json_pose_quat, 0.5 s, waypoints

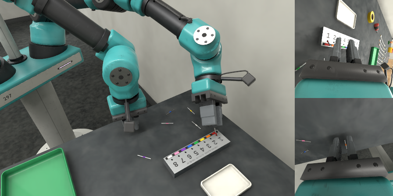R 704 -57 34, 1 -1 -100, -60 -80 0, 17. L 910 32 75, 43 -69 -58, -35 -73 59, 17. Camera 995 -351 467, -46 62 -64, 83 56 -6
{"right": {"position": [0.704, -0.057, 0.034], "rotation": [0.005, 0.949, -0.316, 0.006], "gripper": 0.017}, "left": {"position": [0.910, 0.032, 0.075], "rotation": [0.361, 0.886, -0.082, 0.278], "gripper": 0.017}}

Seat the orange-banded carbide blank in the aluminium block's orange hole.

{"right": {"position": [0.704, -0.059, 0.011], "rotation": [0.004, 0.950, -0.313, 0.006]}}
